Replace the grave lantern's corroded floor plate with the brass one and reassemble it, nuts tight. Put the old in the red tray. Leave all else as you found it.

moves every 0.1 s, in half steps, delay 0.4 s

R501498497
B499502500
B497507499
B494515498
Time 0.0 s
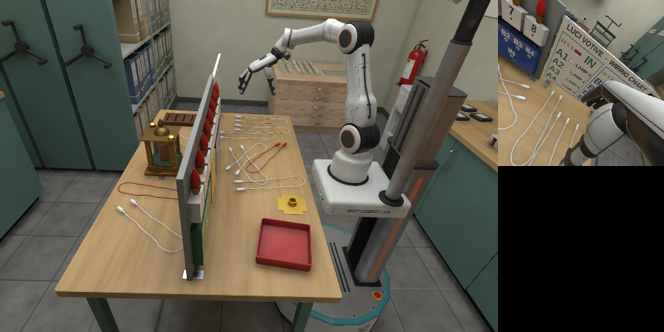C535 R516632608500600500400500500136t521485675i530648677m506649678r482650673l460647646e596548523

B491522497
B488529496
B486536495
B484542494
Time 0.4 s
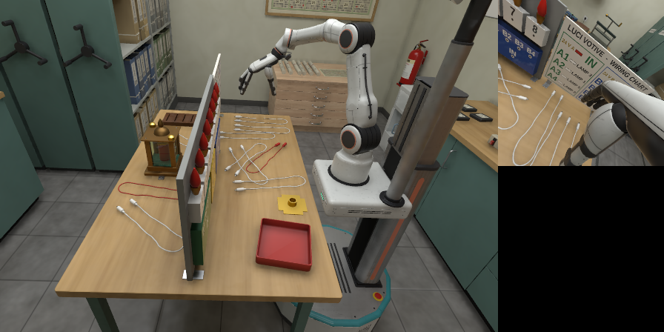C535 R517632607500600500400500500136t521485675i530648677m506649678r482650673l460647646e596548522

B481547494
B479552493
B478556492
B477560492
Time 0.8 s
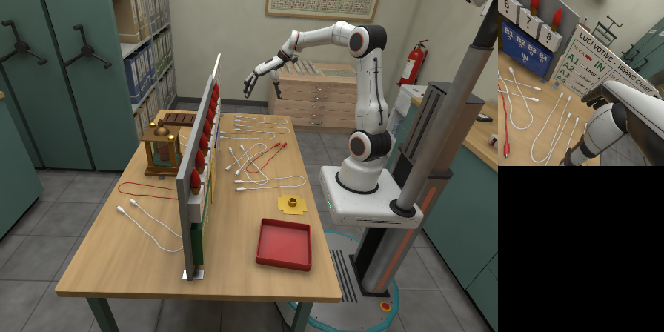C535 R524632594500600500400500501136t521485675i530648677m506649678r482650673l460647646e601548510

B475563492
B474564491
B474565491
B475565491
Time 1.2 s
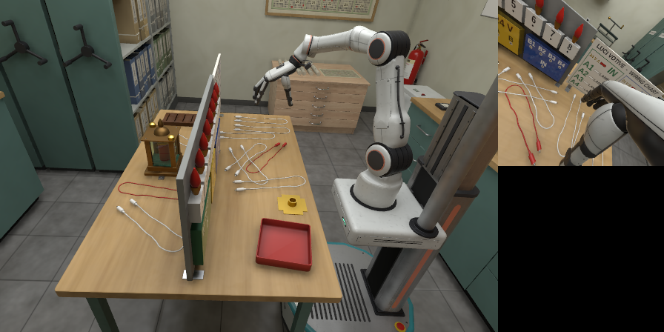C535 R536632573500600500400500504136t521485675i530648677m506649678r482650673l460647646e611548488

B475565491
B475563491
B475561492
B477558492
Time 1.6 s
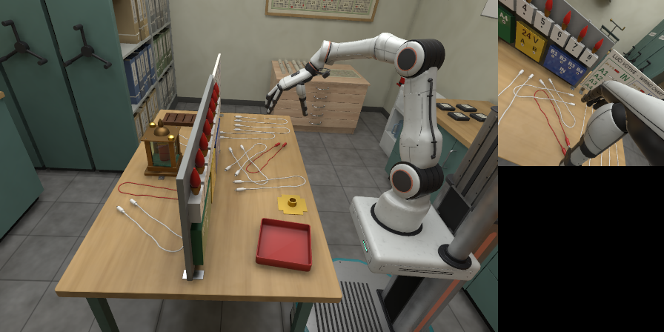C535 R549632547499600500400499506136t521485675i530648677m506649678r482650673l460647646e622548461

B479553493
B481549493
B482544494
B485538495
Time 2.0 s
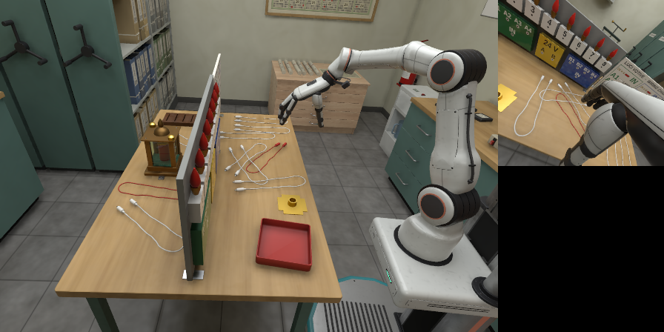C535 R562632521499600500400499509136t521484675i530648677m506649678r482650673l460647646e632548433

B487532496
B490525496
B493517497
B496510499
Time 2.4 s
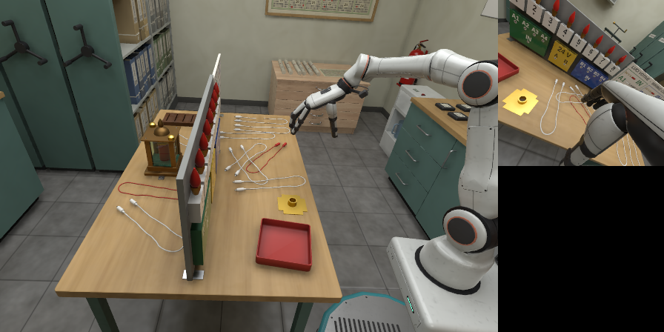C535 R571632502499600500401499511136t521484675i530648677m506649678r482650673l460647646e639548411

hold
hold
hold
hold
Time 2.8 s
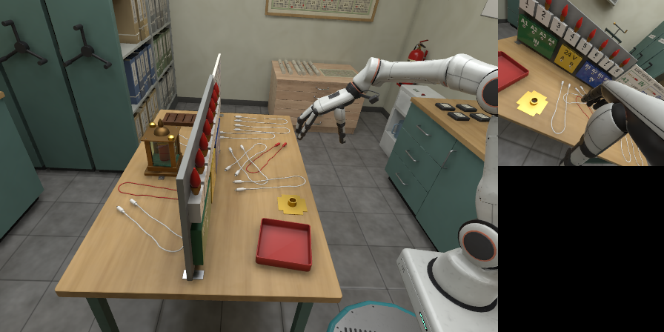C535 R575632492499600500401499512136t521484675i530648677m506649678r482650673l460647646e643548399

hold
hold
Ri501500500r500495501
Ri502500500m501500500r500467498l502482507
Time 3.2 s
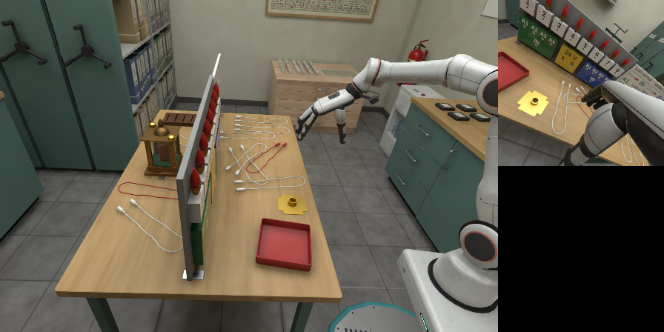C535 R575632492500600500401500512136t521484675i530648677m506649678r482650673l460647646e643548398

Ri503500500m502500500r502419471l506440504
Rm503500500r503417436l510413472
Rr503449428l508432436
Rr501487453l503471440
Ri501500500r501500483l500498467
Rr500501495l501501494
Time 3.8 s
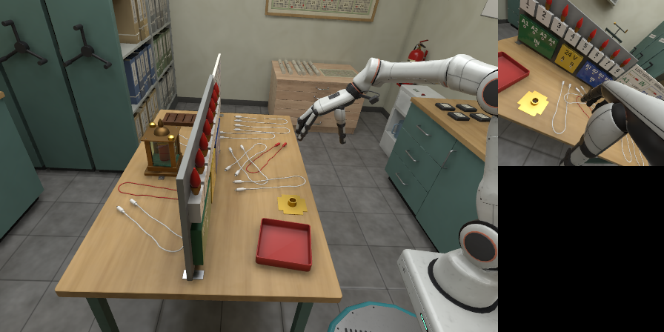C535 R575632492500600500401500512136t521485675i532648677m507649678r483607669l463622654e643548398

R499502494t500504501i500493501m500496500l501501496
R492512484t500509501i500488501m500491500r500500498
R481528469501502502500t500511501i500486500m500488500
R469546449499502503500t500513500i500489500m500488500
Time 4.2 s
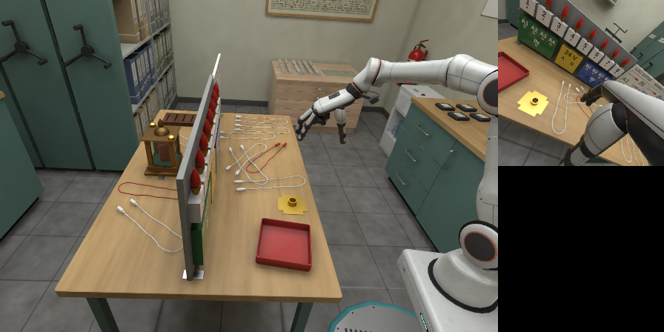C535 R575632492500600500401500512136t521484675i533648677m509649678r485557596l469555589e643548398

R462558434499502503500t500512500i500488500m500488500
R456564428499502503500t500513500i500487500m500488500
R456566428500502504500t500513500i500488500m500488500
R456568428500504504500t500513500i500488500m500488500
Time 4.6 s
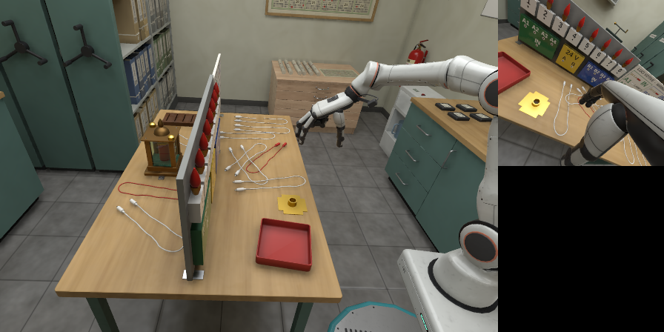C535 R573635489499600500401499512124t522493677i533636678m509641678r486557594l470556585e643547397

R459566429500504504500t500511500i500488500m500488500
R459564429499502505500t500510500i500488500m500488500
R461558437499502505500t500510500i500490500m500488500
R470546451t500509500i500495500m500489500
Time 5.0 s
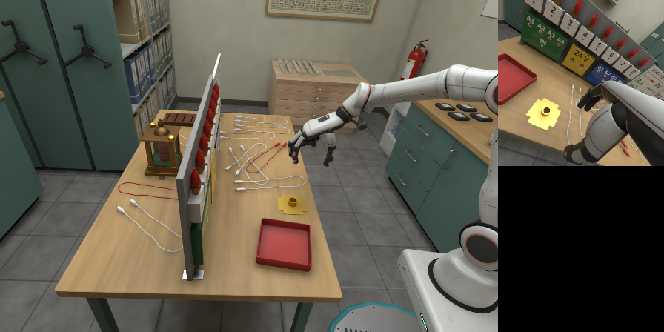C535 R563650474497600499401497514092t522509677i533620678m509625678r486557594l470555585e642545391

R482528467t500508500i500497500m500495500
R493512485t500502500m500496500
Rt500503500
Rt500503499i500497499m500497499l500500499
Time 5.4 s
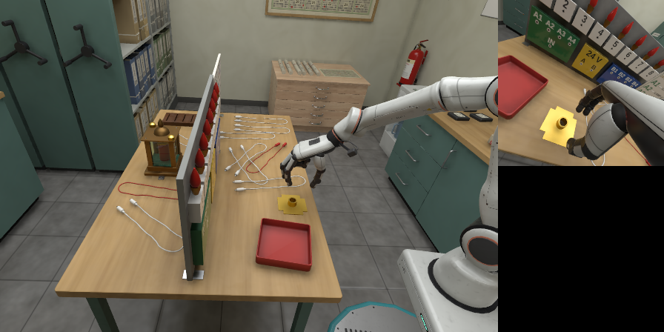C535 R553664460495600498401495517064t522523677i533605678m509610678r486557594l470555585e639545389

Rt499500500i500499500m501500500l501500500
Rt499500500i500501500m500501500
R501498497t500500501i500501501m500501501
Rt500501500
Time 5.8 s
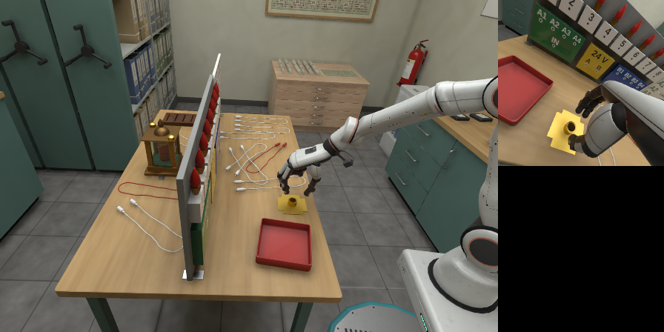C535 R551668456494600498402494517052t522529677i533602678m509603678r486557594l470555585e638545389

R501496497
hold
hold
R496506500501504502500
R491514501501506502500
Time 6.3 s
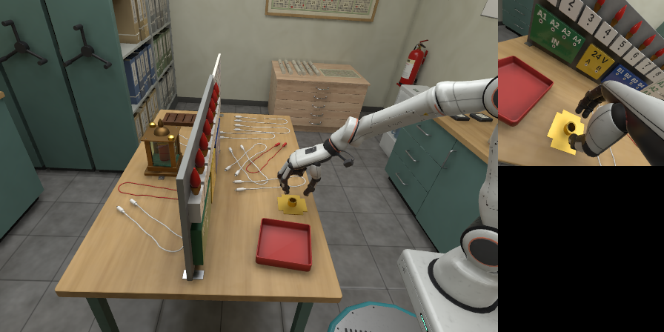C535 R551668455494600498402494517050t521531677i533602678m509603678r486557594l470555585e638545389

R493528497
R499536498
R502532499
R502520499
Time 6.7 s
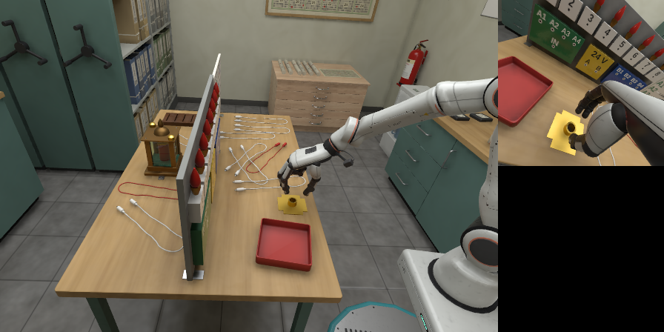C535 R550668456493600499402494518050t521531676i533602678m509602678r486557594l470555585e638545389

R502510499
hold
hold
hold
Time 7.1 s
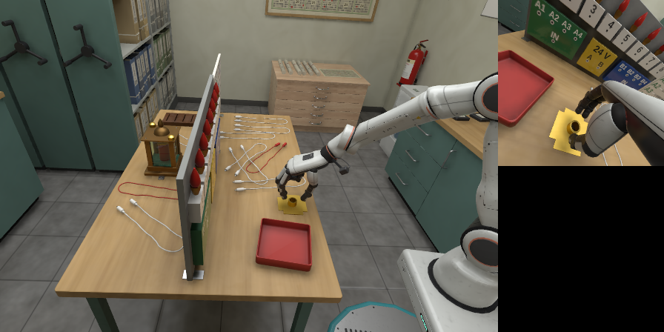C535 R549675456493600499402494519050t521531676i533602678m509602678r486557594l470555585e635547392

hold
R500502500
R500504500
R502504499
R502506499
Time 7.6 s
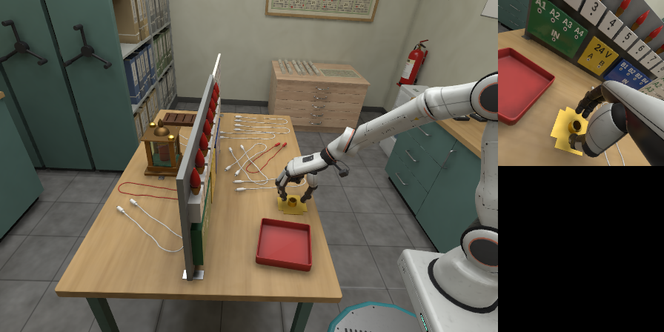C535 R549677456493600499402493519050t521531676i533602678m509602678r486557594l470555585e634547393

R502508499
R501508497
R501508497
R502508499
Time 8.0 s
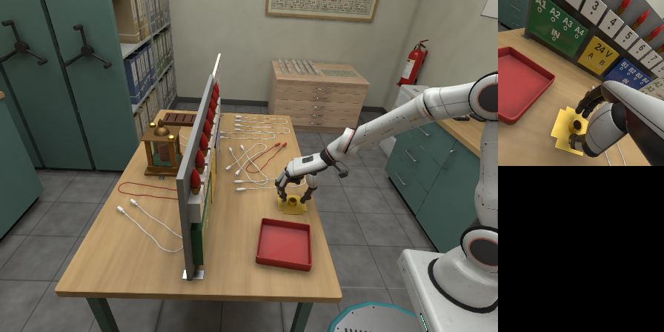C535 R549678456493600499402493519050t521531676i533602678m509602678r486557594l470555585e634548393

R502508499
R502508499
R502510499
R502498499
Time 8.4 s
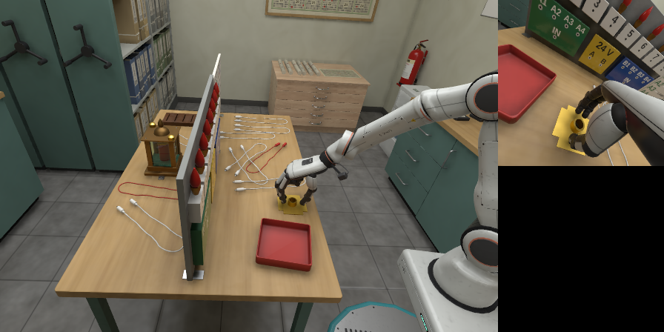C535 R549680455493600499402494519050t521531676i533602678m509602678r486557594l470555585e633548394

hold
hold
hold
hold
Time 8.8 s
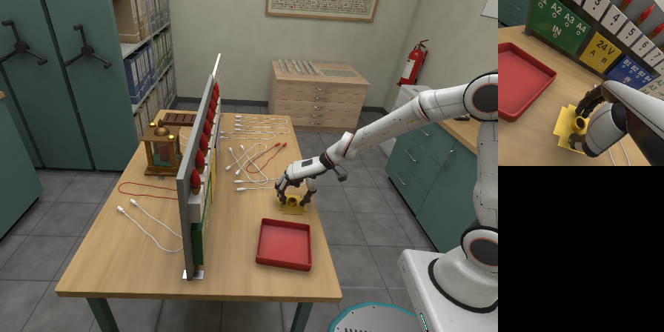C535 R550681456493600499402494519049t521532676i533602678m509602678r486557594l470555585e633549395

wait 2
R500498500
R498498501
R497498502
R495498503
R497500502
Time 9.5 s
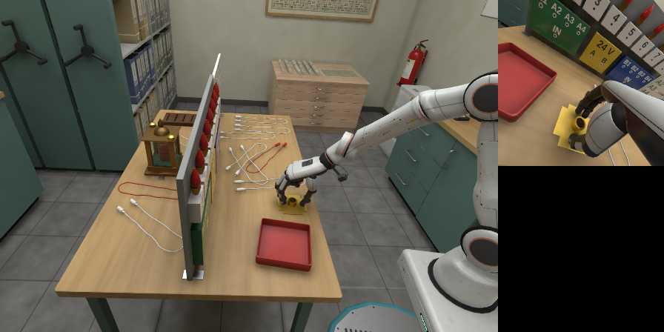C535 R549681456493600499402493519050t521531676i533602678m509602678r486557594l470555585e633549395

hold
R502500499
hold
hold
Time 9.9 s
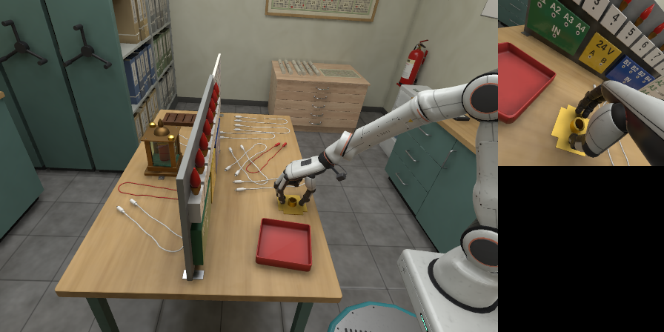C535 R548681456493600499402493519050t521531676i533602678m509602678r486557594l470555585e632549396

Rt500504500i500493499m500493499
Rt500510500i500487499m500488499
Rt500511501i500487500m500487500
R500500500t500510500i500489500m500488500
Rt500498500i500496500m500495500
Ri500499500
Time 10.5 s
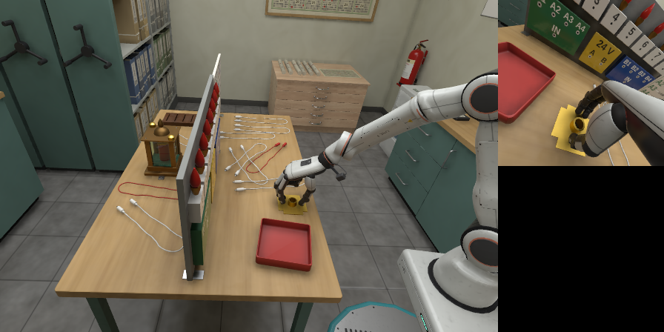C535 R549681456493600499402494519044t521533676i533598678m509599678r486557594l470555585e632549396

Rt500511497i499496498m500497498r500500499l500500499
Rt501522495i499492497m500493497r500500496l500500496
Rt502529492i498488496m500490495l501500496
Rr500500496l501501496
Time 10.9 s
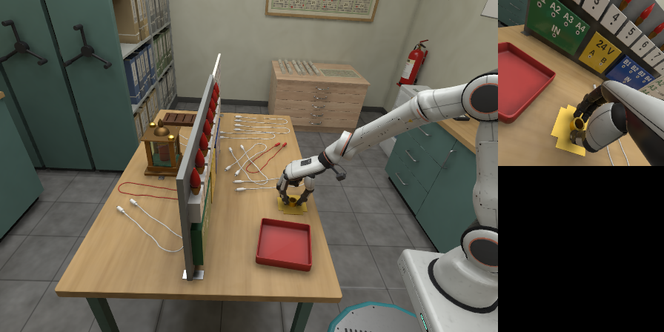C535 R548681456493600499402494519028t522538677i534587678m509587678r486557594l470555585e632549396

Rt502525493m499489496r500500496l501501496
Rr500501496
Rr500501496l500501497
Rr500501496l500501497
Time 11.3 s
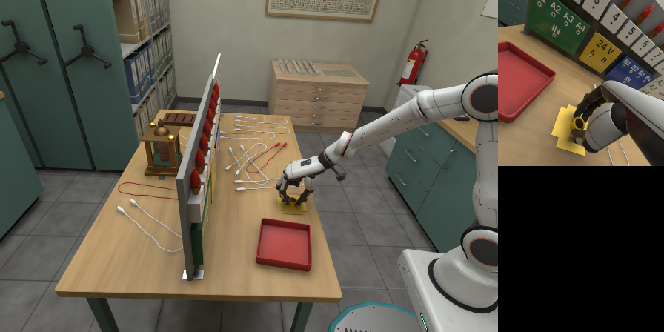C535 R549681456493600499402494519024t522541676i534587678m509587677r486557590l470556581e632549396

hold
R500490500r500501496l500501497
R500474500
R507448496
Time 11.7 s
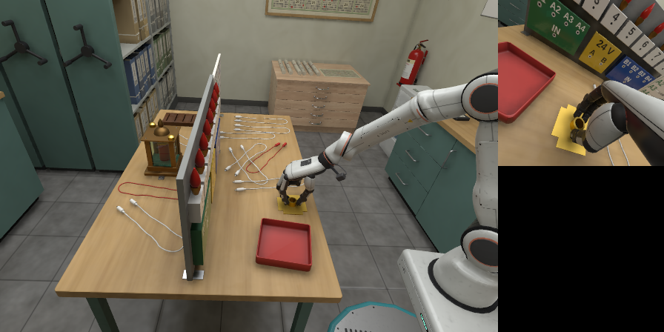C535 R549681456493600499402494519024t521541676i534587678m508586678r486557585l470557577e632549396

R518422487i498487496m500489495r499502498l500501498
R527406479
R532402476
R533404473
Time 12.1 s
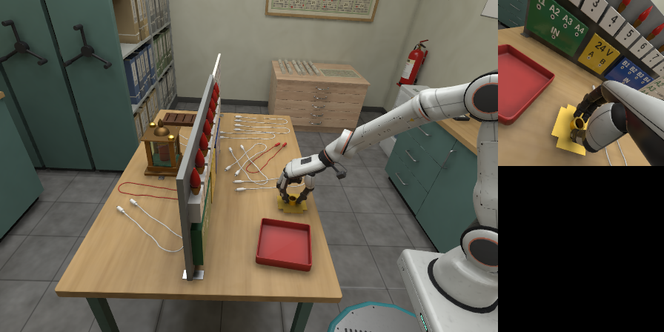C535 R548678456493600499402494519024t521542677i534587678m508587678r486558581l469558574e633549395

R531404474
R534402475
R534402475
R534404475
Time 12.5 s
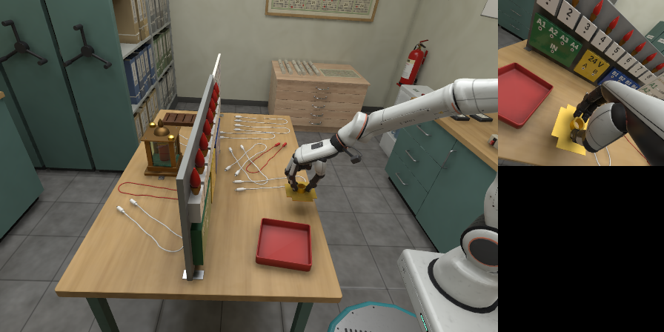C535 R554658452492600500402493519024t521542677i534587678m509587678r486560579l469559572e643543382

R533402473
R532404476
R532404476
R527418479
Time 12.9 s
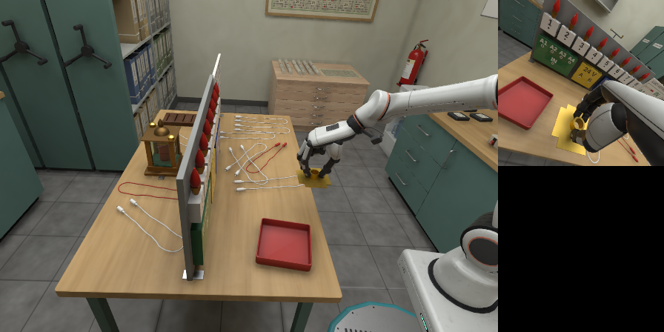C535 R561638446492600500402492520024t521542677i534587678m509587678r486560579l469559572e654540367

R519440486
R511466491
hold
hold
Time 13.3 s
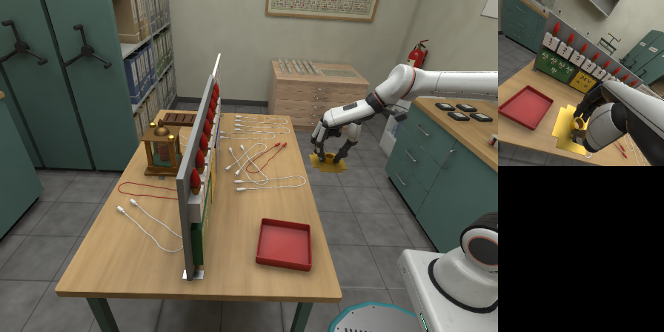C535 R569618441492600500402492519024t521542677i534587678m509587678r486560579l469559572e662541355

R500498500
hold
B500502497
B499508490
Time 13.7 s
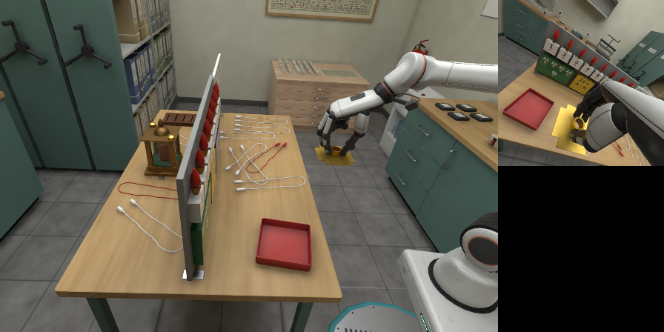C535 R571612439493600499402493519024t521542677i534587678m509587678r486560579l469559572e664542352

B498517480
B497526469
B496533458
B496541449
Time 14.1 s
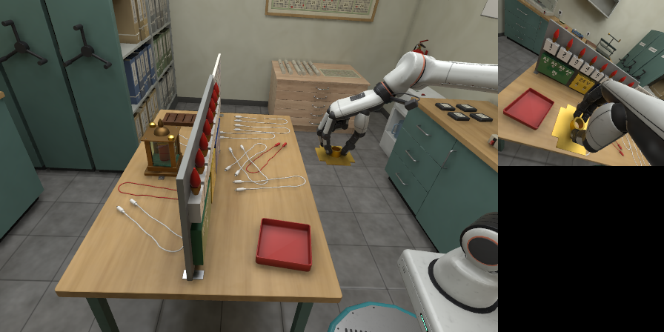C535 R571612439493600499402494520024t521542677i534587678m509587678r486560579l469559572e663542352

B496548441
B496552435
B495557428
Rt504525493r500502500 B495560424
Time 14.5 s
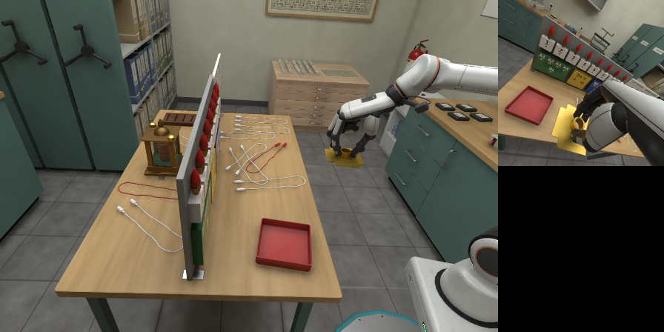C535 R580612437493600499405494530024t521542677i534587678m509587678r486560579l469559572e662542342

B496562422
B496563421
B496562423
B495560426
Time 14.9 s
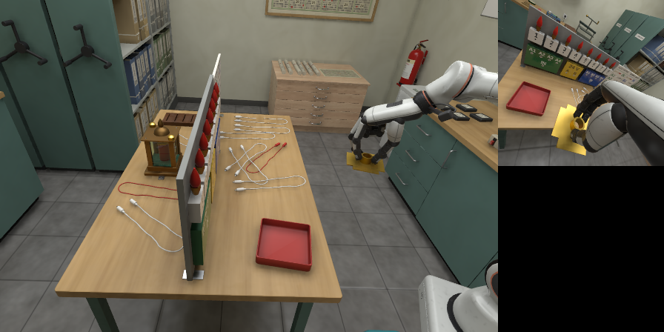C535 R595612430493600501413494549024t521542677i534587678m509587678r486560579l469559572e657542321

B495557429
B496552434
B496547441
B496540450
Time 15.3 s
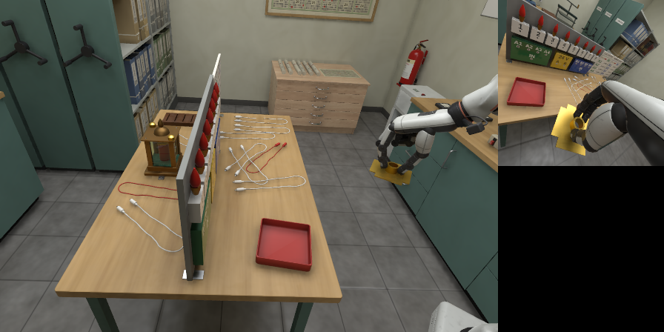C535 R610612419493600503427493568024t522542677i534587678m509587678r486561579l469559572e644542298

B497532460
R502498503499500498500 B498525469
R501498502 B498516479
B499508490
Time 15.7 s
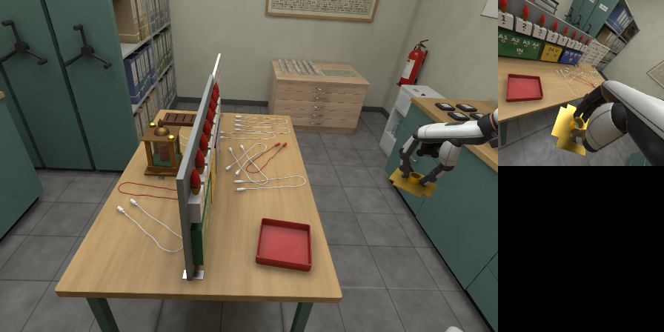C535 R620612407494600504442493581024t522542677i534587678m509587678r486561579l469559572e630542282

B500505497
B501509496
B503517491
B504525487
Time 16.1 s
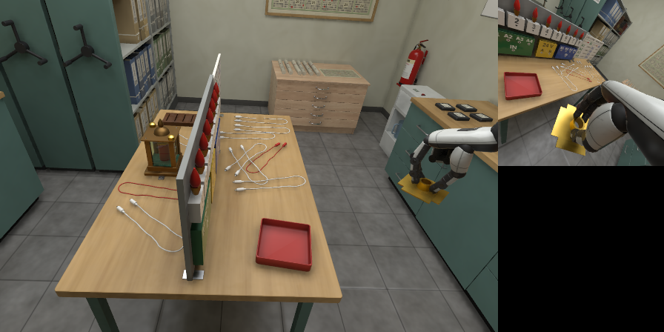C535 R624612401495600504448494586024t522542677i534587678m509586678r486561579l469559572e622542275

B506533483
B507540479
B508546475
B509552472
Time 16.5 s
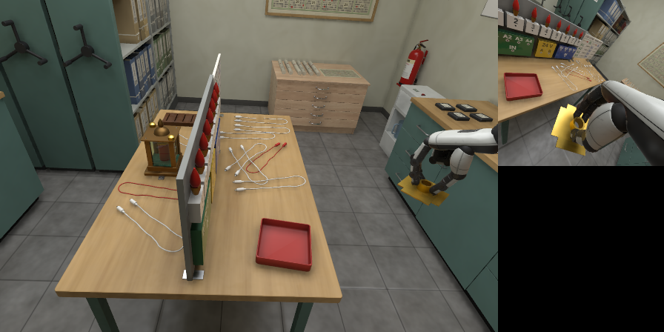C535 R622612400495600504450494587024t522542677i534587678m509587678r486561579l469559572e618542273

B511556470
B512561467
B512564466
B512567464
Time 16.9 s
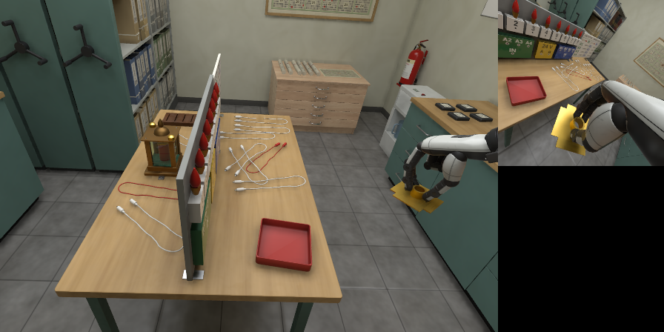C535 R613612392495600504456494590024t522542677i534587678m509587678r486561579l469559572e602542267

B513569463
B513569463
B513568463
B513567463
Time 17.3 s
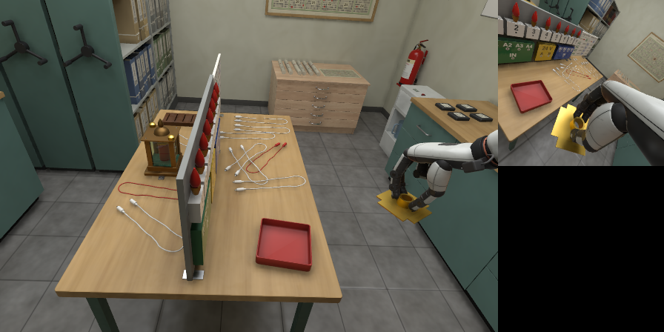C535 R600612383496600505466494594024t522542677i534587678m509587678r486561579l469559572e577542259

B513565465
Rt502524493 B512563467
B511559469
B510554471
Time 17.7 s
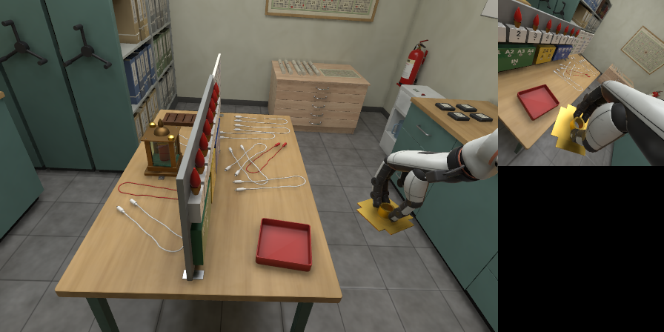C535 R583612373496600505476494597024t522542677i534587678m509587678r486561579l469559572e547542253

B509548474
B507542477
B506535480
B505528485
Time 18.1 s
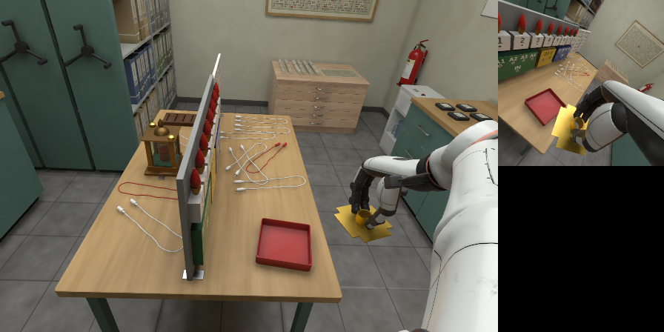C535 R568612367497600506486494599024t522542677i534587678m509587678r486561579l469559572e519542251

B504521489
B502513493
hold
B499504498
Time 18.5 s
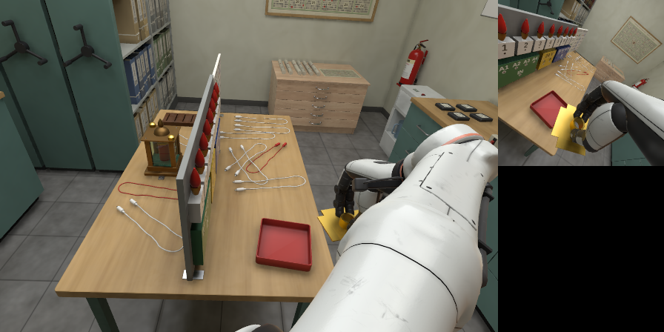C535 R558612364498600506493494600024t522542677i534587678m509587678r486561579l469559572e500542252

B499510495
B498518490
B497526487
B496533483
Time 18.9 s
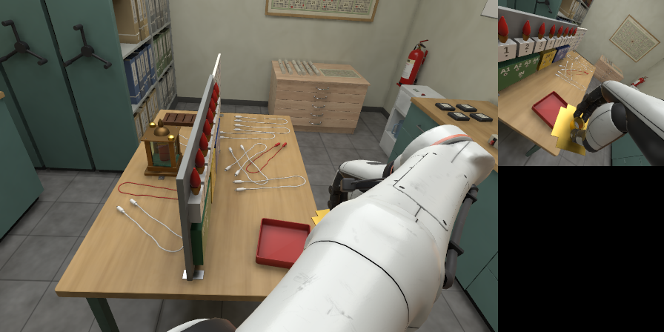C535 R555612363498600506495494600024t522542677i534587678m509587678r486561579l469559572e494542252

B496540479
B496545476
B495551473
B495556471
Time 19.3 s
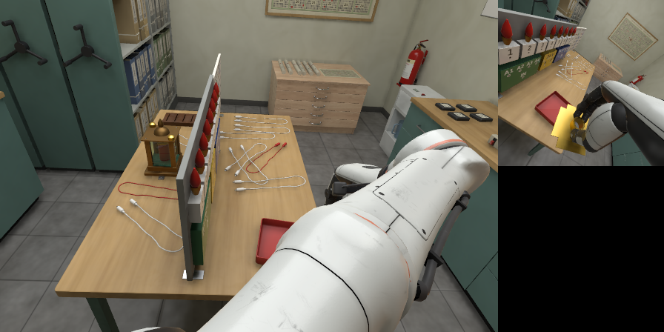C535 R551612359497600506498494600024t522542677i534587678m509587678r486561579l469559572e487542251

B495560469
B494564466
B494568464
B494569464
